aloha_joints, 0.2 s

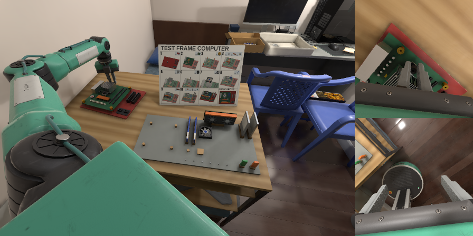R joints 113 56 -91 124 -69 98 -111, 442 -235 284, 0 0 -100, 0 -100 0, 110. L joints 59 82 -64 55 89 -83 26, 460 833 58, 0 1 -100, 80 -60 0, 13. Torso joints 603. Base. Head 40 47. Camera 115 53 573, 52 44 -73, 64 -77 0
[1.031, 1.424, -1.119, 0.962, 1.552, -1.453, 0.454, 0.12, 1.976, 0.981, -1.591, 2.163, -1.206, 1.704, -1.937, 1.00, 0.603, 0.000, 0.000, 0.000, 0.697, 0.822]

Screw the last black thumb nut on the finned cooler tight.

[1.023, 1.420, -1.104, 0.962, 1.547, -1.458, 0.083, 0.09, 1.975, 0.982, -1.591, 2.163, -1.206, 1.704, -1.938, 1.00, 0.603, 0.000, 0.000, 0.000, 0.697, 0.822]
